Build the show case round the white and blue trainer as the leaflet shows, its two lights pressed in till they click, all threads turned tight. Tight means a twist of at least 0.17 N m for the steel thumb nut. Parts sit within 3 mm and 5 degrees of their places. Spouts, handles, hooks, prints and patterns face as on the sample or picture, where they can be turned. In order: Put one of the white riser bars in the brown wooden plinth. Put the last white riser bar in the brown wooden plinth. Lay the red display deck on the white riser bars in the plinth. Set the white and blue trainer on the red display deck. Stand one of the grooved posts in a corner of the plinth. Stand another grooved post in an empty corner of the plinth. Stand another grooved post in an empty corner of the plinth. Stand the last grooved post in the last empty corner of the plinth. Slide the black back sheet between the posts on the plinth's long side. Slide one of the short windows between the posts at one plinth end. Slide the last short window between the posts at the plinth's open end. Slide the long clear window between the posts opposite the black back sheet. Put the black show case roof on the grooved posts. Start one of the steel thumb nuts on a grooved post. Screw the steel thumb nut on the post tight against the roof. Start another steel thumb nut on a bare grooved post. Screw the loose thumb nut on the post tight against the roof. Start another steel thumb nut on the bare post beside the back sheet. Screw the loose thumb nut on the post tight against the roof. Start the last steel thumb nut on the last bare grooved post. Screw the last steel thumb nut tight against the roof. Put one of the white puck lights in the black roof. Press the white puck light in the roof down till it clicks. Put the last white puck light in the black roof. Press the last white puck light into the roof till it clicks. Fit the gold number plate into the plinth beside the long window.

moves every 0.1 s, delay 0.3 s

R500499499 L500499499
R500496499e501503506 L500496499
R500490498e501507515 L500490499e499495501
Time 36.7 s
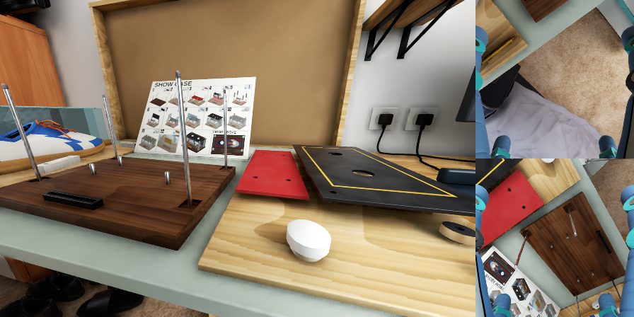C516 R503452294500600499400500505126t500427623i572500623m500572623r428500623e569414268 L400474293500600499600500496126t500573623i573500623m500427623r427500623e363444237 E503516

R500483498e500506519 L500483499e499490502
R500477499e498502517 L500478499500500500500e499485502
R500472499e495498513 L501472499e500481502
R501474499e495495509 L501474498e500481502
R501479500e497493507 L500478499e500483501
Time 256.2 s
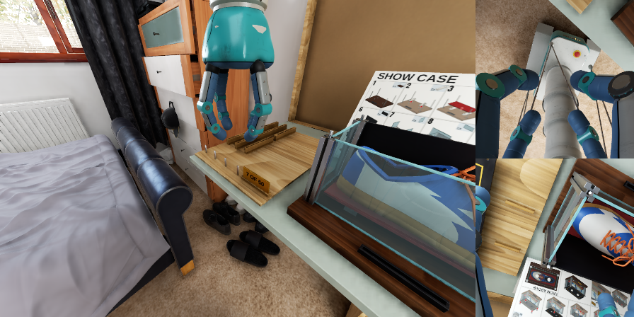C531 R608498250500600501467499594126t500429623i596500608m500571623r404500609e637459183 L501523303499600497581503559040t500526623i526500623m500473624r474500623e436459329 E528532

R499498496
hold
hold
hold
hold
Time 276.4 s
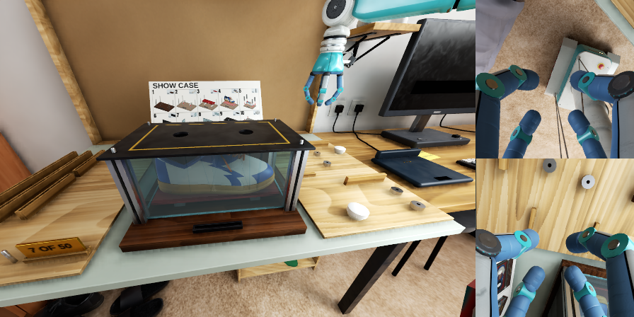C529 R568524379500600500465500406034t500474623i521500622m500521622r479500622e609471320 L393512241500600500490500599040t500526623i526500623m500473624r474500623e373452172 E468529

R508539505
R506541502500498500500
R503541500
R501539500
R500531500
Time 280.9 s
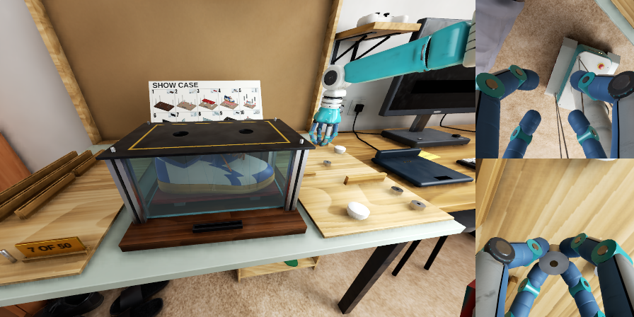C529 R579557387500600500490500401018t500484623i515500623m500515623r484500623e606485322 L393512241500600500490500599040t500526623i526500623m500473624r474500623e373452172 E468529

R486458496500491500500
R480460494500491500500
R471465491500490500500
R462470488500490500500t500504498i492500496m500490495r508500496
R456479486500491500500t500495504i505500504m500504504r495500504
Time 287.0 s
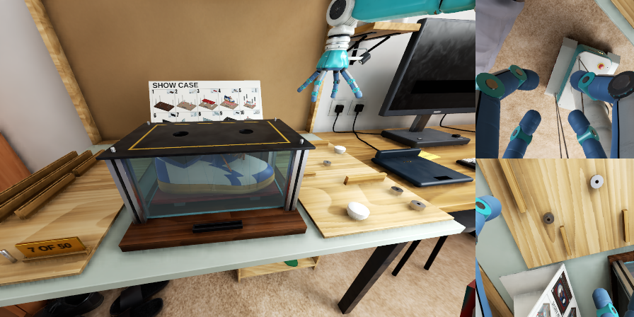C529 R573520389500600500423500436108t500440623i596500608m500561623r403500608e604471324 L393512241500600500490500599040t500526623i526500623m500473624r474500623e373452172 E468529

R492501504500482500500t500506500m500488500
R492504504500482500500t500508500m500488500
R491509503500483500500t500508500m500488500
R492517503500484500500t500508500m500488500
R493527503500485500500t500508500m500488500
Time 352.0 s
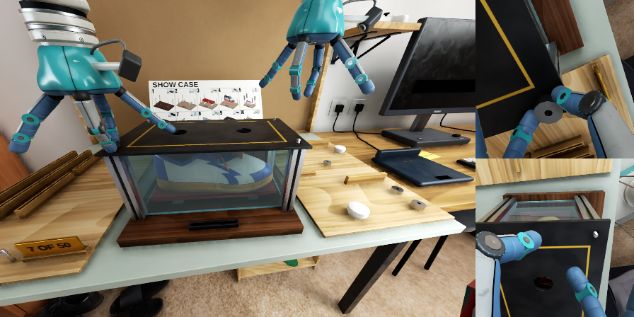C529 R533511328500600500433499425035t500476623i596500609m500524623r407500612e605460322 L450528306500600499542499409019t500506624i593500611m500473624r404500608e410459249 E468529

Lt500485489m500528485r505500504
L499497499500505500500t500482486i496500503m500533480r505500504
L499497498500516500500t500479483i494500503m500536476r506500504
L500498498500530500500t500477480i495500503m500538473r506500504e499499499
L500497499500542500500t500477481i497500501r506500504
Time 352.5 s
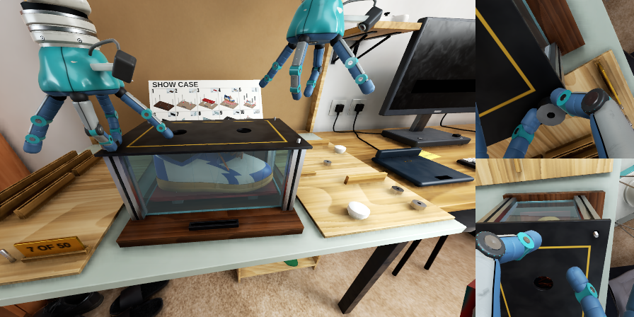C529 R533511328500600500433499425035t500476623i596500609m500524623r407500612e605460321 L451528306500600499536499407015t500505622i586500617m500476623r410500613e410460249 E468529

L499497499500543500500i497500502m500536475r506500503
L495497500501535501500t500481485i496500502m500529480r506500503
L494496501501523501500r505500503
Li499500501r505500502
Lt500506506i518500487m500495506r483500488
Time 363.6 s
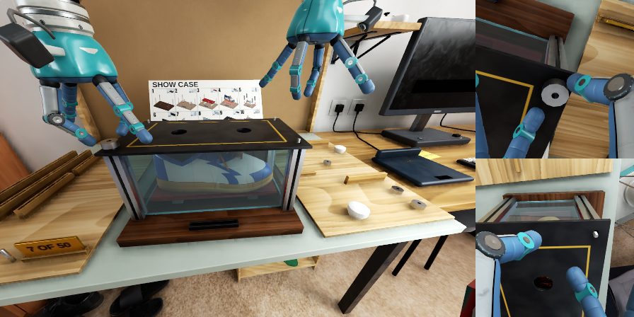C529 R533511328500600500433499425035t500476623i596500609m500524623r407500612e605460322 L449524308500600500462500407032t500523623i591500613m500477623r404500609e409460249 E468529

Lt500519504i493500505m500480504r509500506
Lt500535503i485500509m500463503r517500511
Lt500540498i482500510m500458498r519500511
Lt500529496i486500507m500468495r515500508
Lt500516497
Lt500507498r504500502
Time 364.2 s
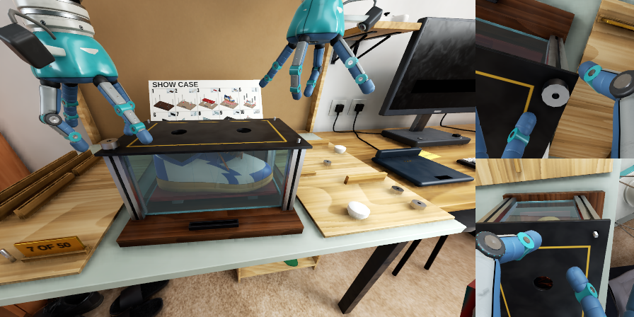C529 R533511328500600500433499425035t500476623i596500609m500524623r407500612e605460322 L449524308500600500462500407069t500542627i586500616m500459628r413500615e409461249 E468529

Lm500497499
L500498499500499500500t500498499i497500500m500502500r503500500
L500498499500491500500t500489500i489500500m500512500r512500500
L500499499500481500500t500487500i488500500m500512500r512500500e501496500
L501499499501467500500t500489500i489500500m500511500r511500500
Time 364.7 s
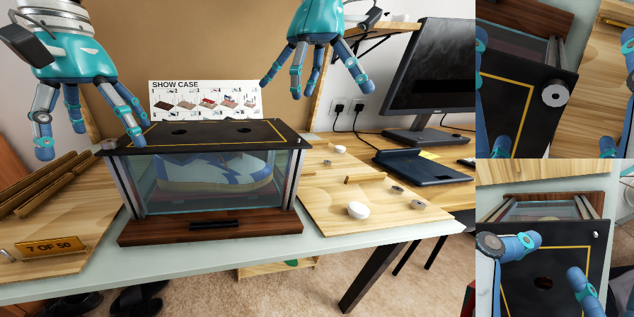C529 R533511328500600500433499425035t500476623i596500609m500524623r407500612e605460322 L449524308500600500462500407126t500572623i573500623m500428623r427500623e409461249 E468529

L501498500501456500500t500493500i489500500m500511500r511500500
L500498500500451499500t500495500i489500500m500511500r512500500
L500499499500450499500t500496500i489500500m500511500r511500500
L500499499500449500500t500495500i489500500m500511500r511500500e503492500
L501498499500448500500t500493500i489500500m500512500r512500500
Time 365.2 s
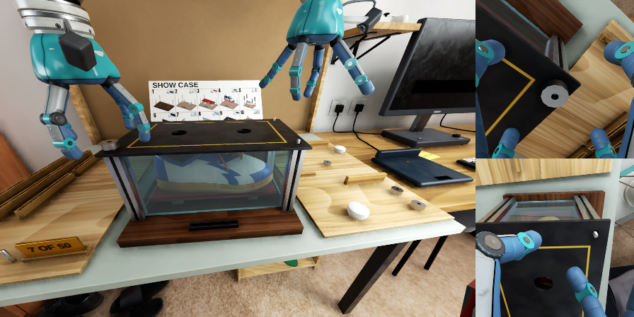C529 R533511328500600500433499425035t500476623i596500609m500524623r407500612e605460322 L449524308500600500509500400101t500557623i557500623m500443623r443500623e409459249 E468529

L501498499501449500500t500492500i488500500m500512500r512500500
L500499499501449500500t500491500i488500500m500512500r512500500
L500499500500450499500t500491500i488500500m500512500r512500500
L501498500500449499500t500489500i487500500m500513500r513500500
L501498499500449500500t500488500i492500500m500506500r506500500e504492500
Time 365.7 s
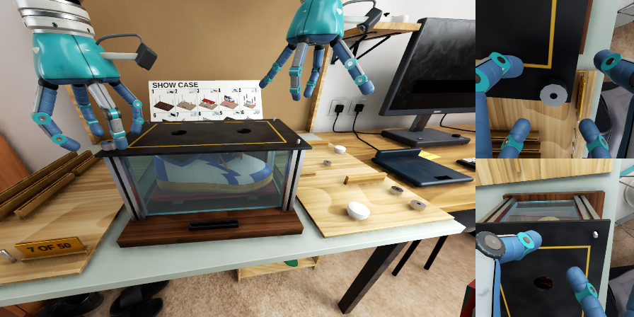C529 R533511328500600500433499425035t500476623i596500609m500524623r407500612e605460322 L449525308500600500587500451074t500548623i541500623m500460623r460500623e410456249 E468529

L501498499500450500500t500487500i494500500m500506500r506500500
L500499499501449500500t500488500i496500500
L500499499501449500500t500496498i491500497m500510497r510500497
L500498499500449499500t500498500i498500500m500502500r502500500e506490500
L501498499500450499500t500495499i494500498m500506498r506500498
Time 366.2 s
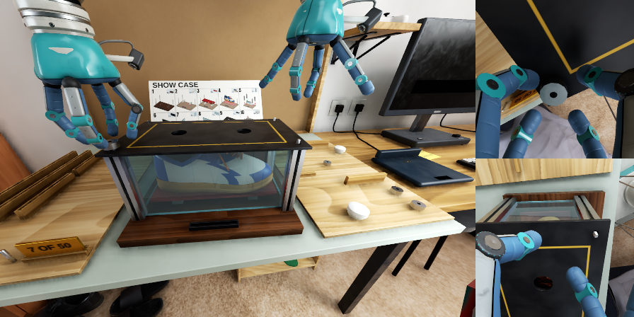C529 R533511328500600500433499425035t500476623i596500609m500524623r407500612e605460322 L449524308500600500590500543043t500531624i526500624m500474624r474500624e412452249 E468529

L501498500500449500500t500488496i486500494m500513494r513500494
L500499499500449500500t500499500i501500500m500498500r498500500
L500499499501449500500t500503501i507500502m500493502r493500502
L500498499501450500500
L501498499500449499500i505500502
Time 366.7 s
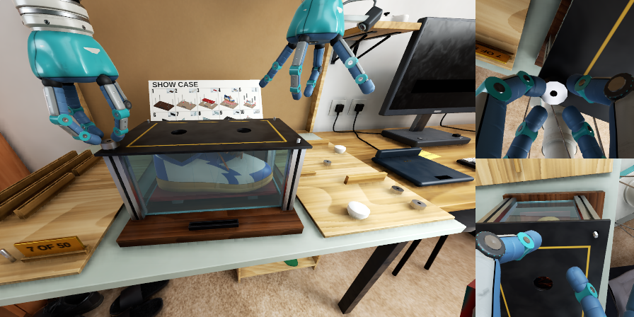C529 R533511328500600500433499425035t500476623i596500609m500524623r407500612e605460322 L449524308500600500526500597028t500523623i519500622m500481622r481500622e415447249 E468529

L501499500500449499500t500500501
L500499500500449500500e511489500
L501498499500450500500
L501498499500458500500
L500499499500469500500
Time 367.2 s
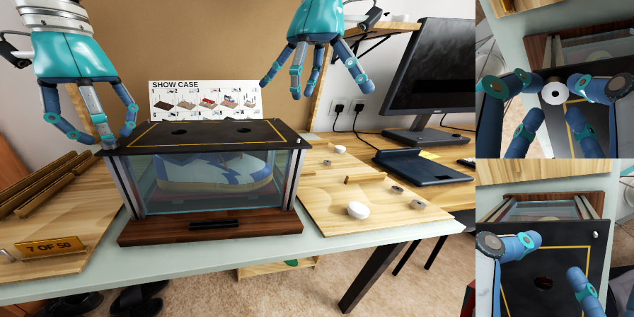C529 R533511328500600500433499425035t500476623i596500609m500524623r407500612e605460322 L449524308500600500428500569032t500523623i523500623m500478623r477500623e418442248 E468529

L500499500500482500500
hold
hold
L500498499
hold
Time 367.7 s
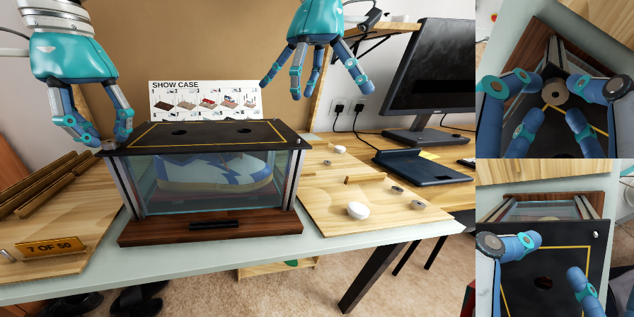C529 R533511328500600500433499425035t500476623i596500609m500524623r407500612e605460322 L449524308500600500400500508032t500523623i523500623m500477623r477500623e423439249 E468529

hold
L501502499
L501506499500500499500
L500507499
L500506499
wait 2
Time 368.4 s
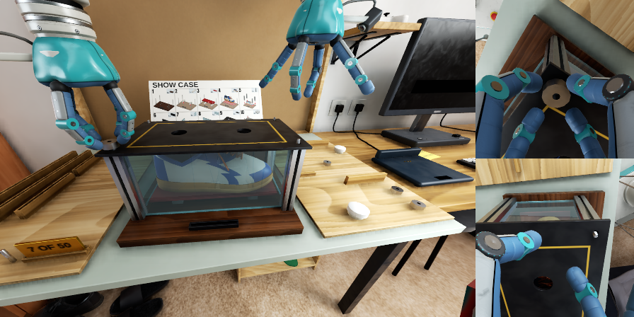C529 R533511328500600500433499425035t500476623i596500609m500524623r407500612e605460322 L449526308500600500400500507032t500523623i523500623m500477623r477500623e423439249 E468529

L500498500t500495500i495500500m500503501r503500501
Lt500494500i494500500m500504501r504500501
Lt500494500i494500500m500505500r505500500
L501499499t500494500i494500500m500506500r506500500
Lt500499499i494500499m500506499r506500499
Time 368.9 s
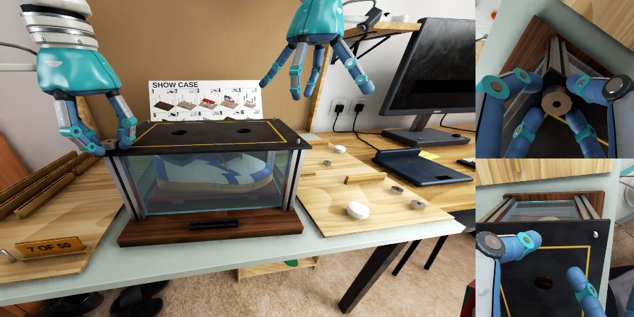C529 R533511328500600500433499425035t500476623i596500609m500524623r407500612e605460322 L449528308501600499400501507030t500521623i522500624m500478623r477500623e423441249 E468529

Li499500499m500506500r506500500
Lt500493497i493500497m500506497r506500497
Lt500484493i482500490m500516491r517500491
Lt500479489i473500484m500524484r525500484
Lt500483491i478500487m500520488r520500488
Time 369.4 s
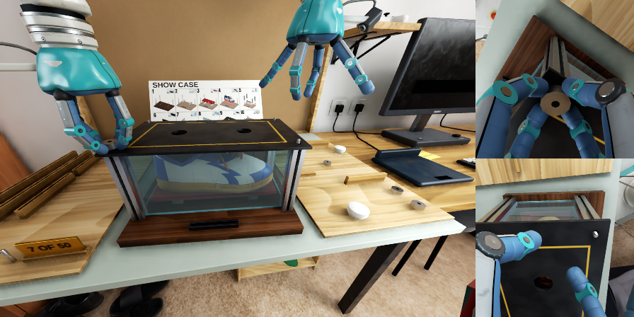C529 R533511328500600500433499425035t500476623i596500609m500524623r407500612e605460322 L449528308501600500400501507020t500518624i517500624m500484624r483500624e423441249 E468529

Li479500488
Lt500482490i476500486m500522486r522500486
L501498499500501499500t500480488i474500483m500524484r525500484
L501498499500511499500t500478487i472500481m500527482r527501482
L501498499500523500500
L501498499501537500500i472501481r527501482
L501498499501548500500i472501481r527501482
L501498499500553500500
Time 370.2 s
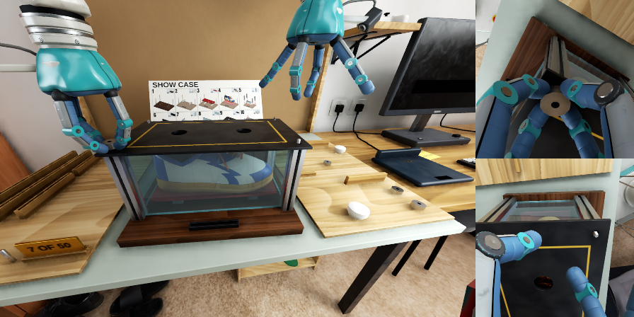C529 R533511328500600500433499425035t500476623i596500609m500524623r407500612e605460321 L449528308501600499402501519017t500516623i515500623m500485623r485500623e422441249 E468529

L501498499500552500500
L501498499501543500500
L501498499501533500500
L502498500500519500500i473501482r529501481
Li476501484m500525483r531501480
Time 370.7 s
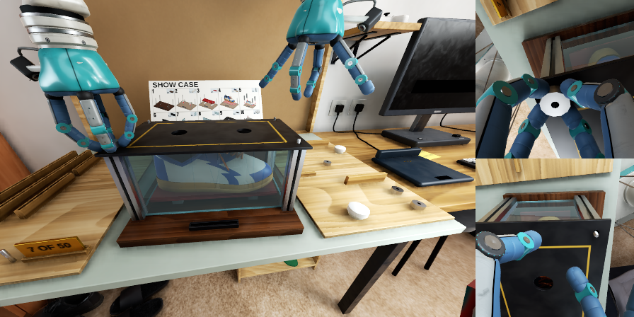C529 R533511328500600500433499425035t500476623i596500609m500524623r407500612e605460321 L449528308501600499449501586018t500516624i515500623m500485623r484500623e417446249 E468529

Li477501485r532501479
hold
L504498499500502500500i477501485m499526482r532501479
L504498499500509500500i478501485m499526482r532501479
L503498499500517500500i478501485m499526482r532501479
L503498499500520500500i478501485m498526482r532501478
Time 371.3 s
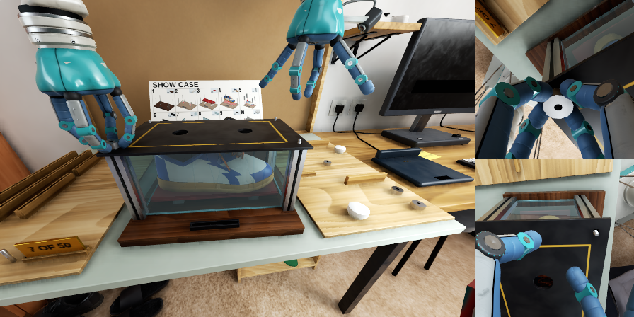C529 R533511328500600500433500425035t500476623i596500609m500524623r407500612e605460322 L448528308501600499470501595017t500515623i512500622m500485623r481500624e416448249 E468529

L502498499500519500500i476502485m498527482r531501479
L501498499500512500500i475502485m498527482r530501480
Li475502484m498527482r529502480
Li474502483m498527482r529502480
Li474502483m498527482r529502480
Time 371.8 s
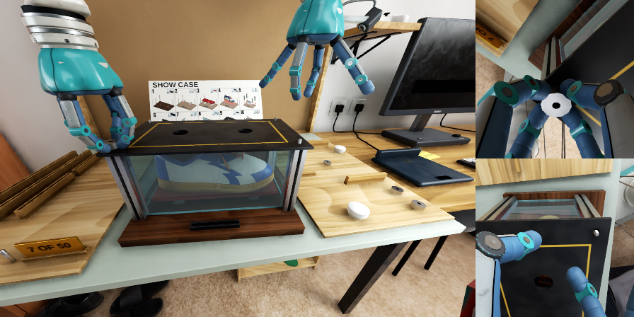C529 R533511328500600500433499425035t500476623i596500609m500524623r407500612e605460321 L449528308501600499496501600017t500515623i514500622m500485623r484500623e415449249 E468529

Lt500483491i480501489m498521488r523501487
Lt500494498i493501497m499508497r508501497
Lt500501500i501500500m500499500r499500500
Lt500502500i502500500m500498500r498500500
Lt500503499i503500499m500497499r497500499
Lt500503499i503500499m500497499r497500499
L500499499
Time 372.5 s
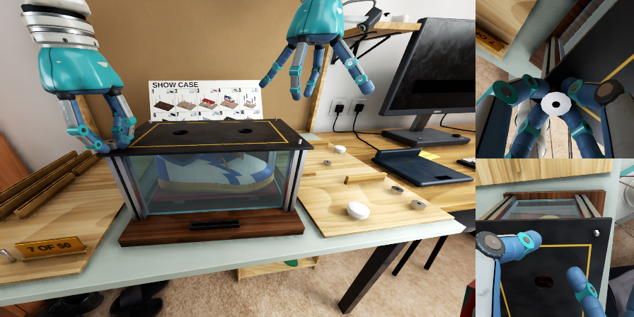C529 R533511328500600500433499425035t500476623i596500609m500524623r407500612e605460322 L449528308501600499499501600021t500517624i516500623m500483623r482500623e415449249 E468529

Li502500500m500498500r499500500
Li502500501
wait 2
Rt500498501i499500501m500503501r498500498
Rt500486504i494500505m500514504r503500502
Rt500469504i485500510m500531504r511500507
Rt500461500i480500512m500541500r516500509
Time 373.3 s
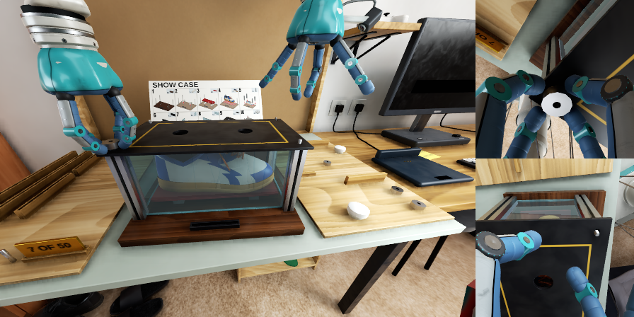C529 R533511328500600500433499425035t500476623i596500609m500524623r407500612e605460322 L449528308501600499500501600027t500521623i520500623m500480623r479500623e415449249 E468529

Rt500467496i483500510m500535496r514500507
Rt500480495r507500502
hold
hold
hold
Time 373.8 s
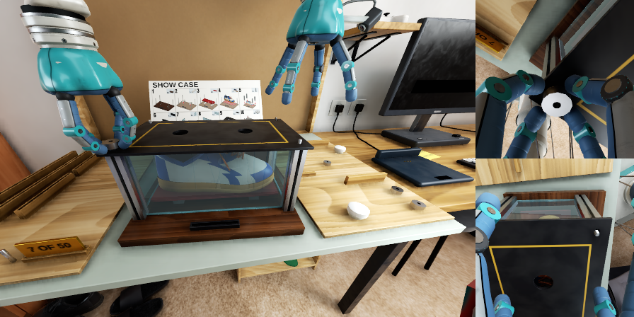C529 R533511328500600500433499425121t500432625i577500622m500567625r428500625e605460322 L449528308501600499500501600027t500521623i520500623m500480623r479500623e415449249 E468529

R509500506500496500500t500511500i491500500m500492500r507500500 L501490499t500503500i503500500m500496501r497500501
R519502514500491500500t500513500i487500500m500488500r512500500 L500480498
R529504522500487500500t500511500i490500499m500489500r512500500 L497471494i503500500e496481491
R535505528501484500500t500507499i491500499m500490499r511500499 L492468488r499500500e491477486
R539506531501481499500t500506500i490500500m500490500r511500500 L481477476
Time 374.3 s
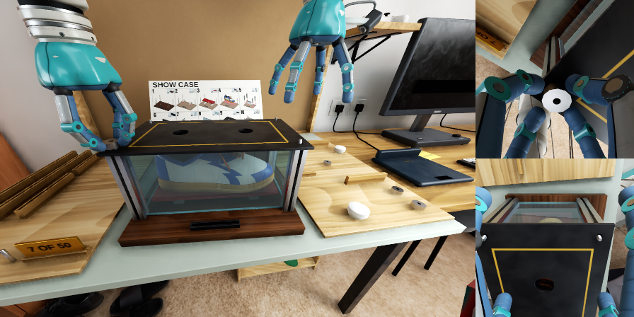C529 R536512330500600499437499423120t500434624i568500624m500567624r432500623e606460321 L449525308501600499500501600031t500522623i522500623m500478623r478500623e415449249 E468529

R541507532500480499500t500505500i489500500m500489500r512500500 L471489465
R540507532500480500500t500505500i489500500m500488500r512500500 L467495461
R540508532500480500500t500506500i489500500m500489500r512500500 L467496460500500500500
R539514530500481500500t500508500i489500500m500489500r512500500 L467497460
R536521528500482500500t500508500i488500500m500488500r512500500 L468497460
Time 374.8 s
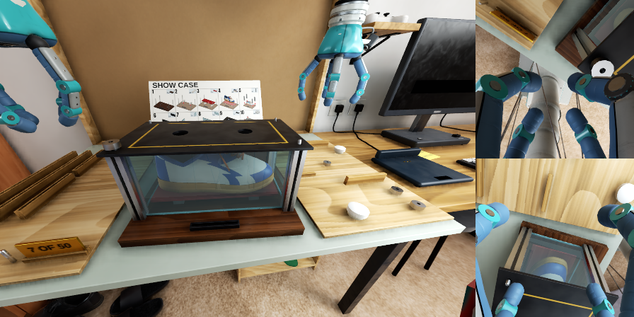C529 R556516347500600499465499406092t500445623i551500623m500550623r450500623e617458312 L439515296501600499500501600034t500524623i524500623m500476623r477500623e406438239 E468529

R530528524501485500500t500509500i488500500m500488500r512500500 L467497460500500501500e476493459
R523534519501488499500t500509500i488500500m500487500r512500500 L467496460e478494456
R517537514501491499500t500512500i488500500m500494500r505500500 L467496460e479498454
R511539509500494500500t500512500i494500500m500494500r505500500e496512507 L466496459e481501452
R507540505500496500500t500512500i495500500m500496500 L466496459e484503451
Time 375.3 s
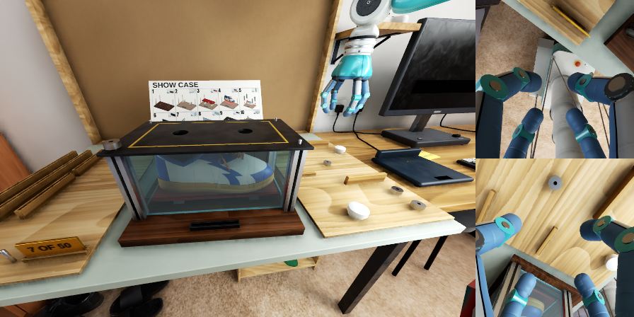C529 R575527362499600499497499400062t500458623i535500624m500533624r468500623e621459309 L421513273500600500500500600034t500524623i524500623m500476623r477500623e389434217 E468529

R504541503t500503499i494500498m500493498r507500498 L468496460e487505450
R503542501t500507497i486500495m500486495r514500495 L469497462e490509452
R501540500t500503499i496500499m500496499r503500499 L471497464e494509454
R500531500t500509498i491500497m500491497r508500497 L477498472
R500522500t500499502i507500503m500507503r493500503 L485497482500500501500
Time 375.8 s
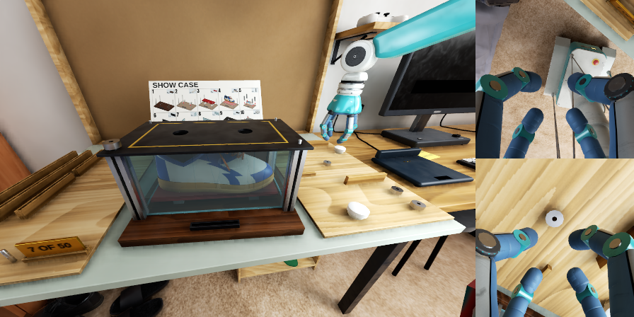C529 R580550367500600499505499400038t500472623i523500623m500523623r477500622e618467313 L403512251500600500500500600034t500524623i524500623m500476623r477500623e379434190 E468529

R501511499t500499501i507500502m500507502 L493498491
R500502499
R500499500t500499501 L500499499
Rr499500500
R500500500500499500500
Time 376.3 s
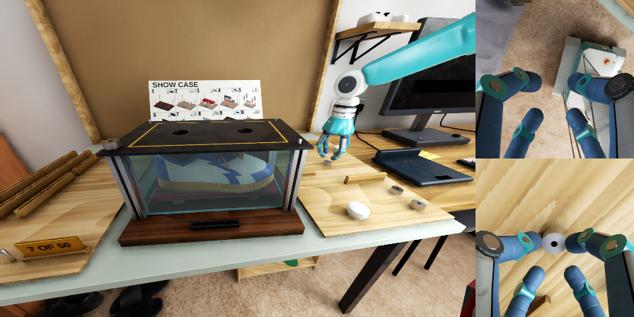C529 R580563367500600499505499400032t500476623i521500622m500521622r478500622e616475315 L394511241500600500500500600034t500524623i524500623m500476623r477500623e378438173 E468529

R500506499
R501513499
R501516500
R500514500
R500507499
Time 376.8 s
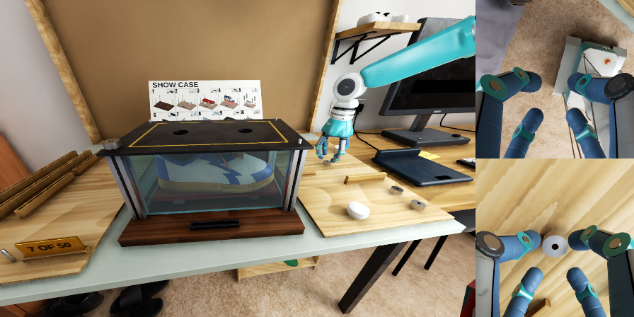C529 R580566367500600499506499400036t500475624i524500623m500524623r476500623e616476316 L394511241500600500500500600034t500524623i524500623m500476623r477500623e378438173 E468529

hold
R500499499
Rt500505500i496500500m500496500r504500500
Rt500506500r505500500
Rt500506500i495500500m500495500r505500500
Rt500506500i495500500m500495500r505500500
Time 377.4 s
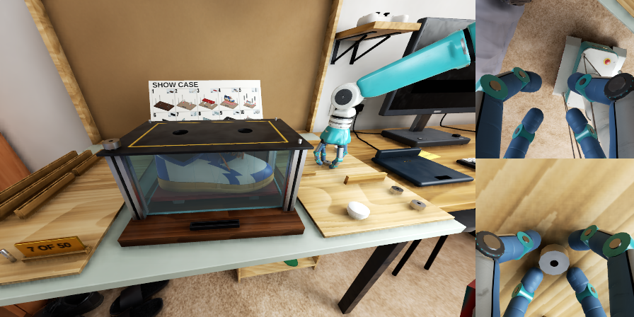C529 R580571367500600499506499400036t500475624i524500623m500524623r476500623e614480316 L394511241500600500500500600034t500524623i524500623m500476623r477500623e378438173 E468529

Rt500506500i495500500m500495500r505500500
Rt500506499i495500500m500495500r505500500
Rt500500499i495500500m500500499r501500500
Rt500509496i490500495m500488495r511500495
Rt500516491i480500488m500478488r522500488
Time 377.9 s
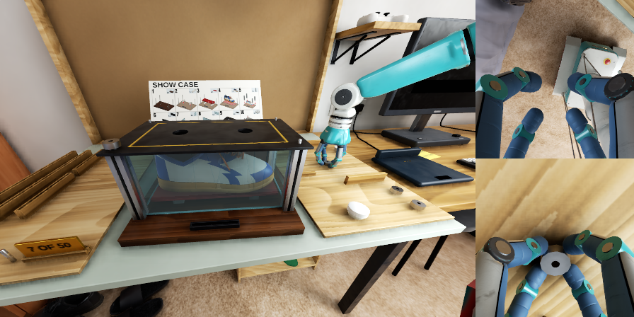C529 R580571367500600499506499400023t500483624i518500623m500519623r482500623e614480316 L394511241500600500500500600034t500524623i524500623m500476623r477500623e378438173 E468529

Rt500522487i473500481m500471481r529500480
Rm500472482r528500481
Rt500520488i475500483
Rm500473483r527500482
hold
